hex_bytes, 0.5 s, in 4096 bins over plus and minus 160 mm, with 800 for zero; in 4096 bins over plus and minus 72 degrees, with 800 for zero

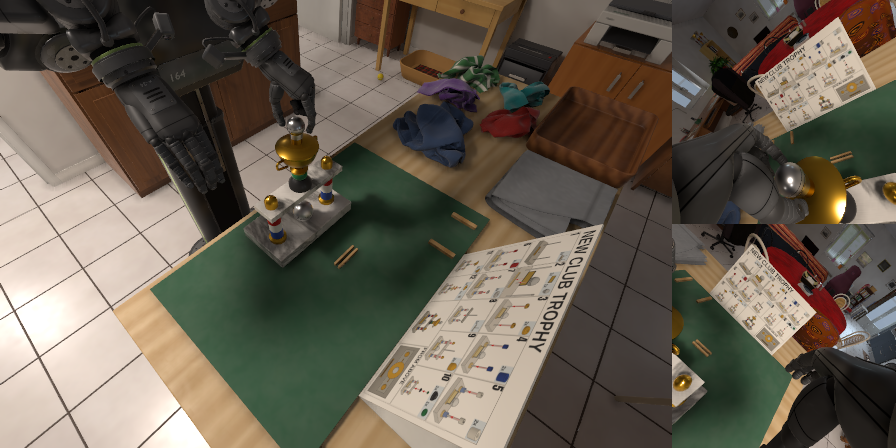R -196 303 342, -7 100 4, 77 7 -63, 81, tips 13 -13 102, 18 92 103, 3 92 104, -11 92 101, -23 89 85. L -64 341 490, 0 100 0, -94 0 33, 27, tips 12 -12 104, 13 -66 106, 6 -37 62, -9 -34 55, -18 -33 50. Base. Camera 657, 2 79 61, 100 -3 0

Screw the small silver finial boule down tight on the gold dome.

7FC8008018008008000008008008008008008008008008008008008008008008008027FA7FD7FF7FF837CC58027A78007F3861800800800800800800800800800800800800800
